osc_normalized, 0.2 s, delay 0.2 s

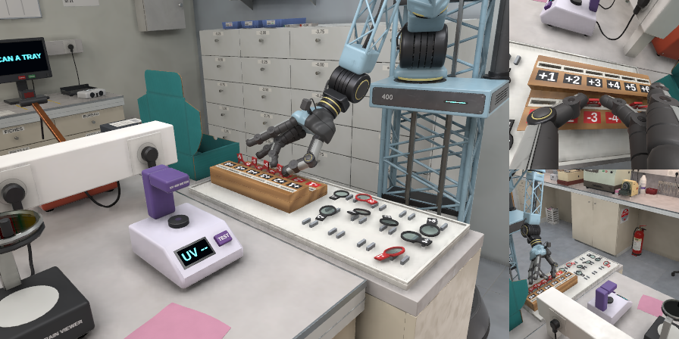R 652 -123 78, 71 -28 -64, -15 -96 25, 21, tips 0 -24 176, 30 103 173, 0 21 178, -30 98 175. Camera 1427 468 430, -70 -62 -35, -65 76 -5

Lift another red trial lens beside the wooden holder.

[-0.022, 0.021, 0.060, -0.009, 0.002, 0.002, 0.70, 0.000, 0.000, 0.000, 0.000, 0.026, -0.026, 0.000, 0.000, 0.000, 0.000, 0.047, -0.035]
